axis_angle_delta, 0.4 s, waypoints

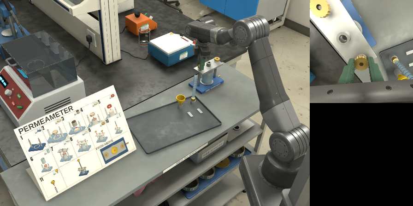R 655 230 148, 0 0 -100, -99 -11 0, 27. Base. Camera -779 572 1140, 76 -6 -65, -7 -100 1

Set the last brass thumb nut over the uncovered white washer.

position: 0.0 0.0 -0.1; rotation: 0.01 0.00 -1.00 48.1; gripper: 1.7
base: 0.0 0.0 0.0
